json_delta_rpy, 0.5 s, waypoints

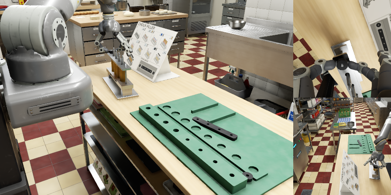R 497 606 1000, 2 -1 -100, 86 -52 2, 30, tips 0 -28 158, 30 105 172, 0 25 160, -30 98 175. Base. Camera -19 -650 1375, 46 78 -44, 86 -51 0

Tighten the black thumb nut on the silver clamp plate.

{"arm": {"position": {"x": 1.0, "y": 1.7, "z": 2.0}, "rotation": {"roll": 0.0, "pitch": -0.1, "yaw": 57.9}, "grip": 0.21, "thumb": {"thumb_x": 0.0, "thumb_y": -1.0, "thumb_z": 0.0}, "index": {"index_x": 0.0, "index_y": 16.9, "index_z": -11.4}, "middle": {"middle_x": 0.0, "middle_y": 1.2, "middle_z": -0.9}, "ring": {"ring_x": 0.0, "ring_y": 21.3, "ring_z": -13.6}}, "base": {"forward": 0.0, "left": 0.0, "turn_left": 0.1}}
